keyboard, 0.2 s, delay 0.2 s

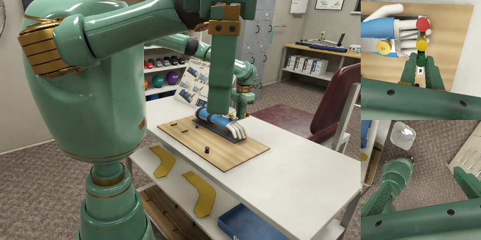R 50 84 283, 1 100 0, -18 0 -98, 110. L 295 470 1073, 1 100 1, 45 0 -90, 16. Base. Camera 620, 1 42 91, 100 -3 0

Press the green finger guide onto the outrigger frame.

L> r4 x8
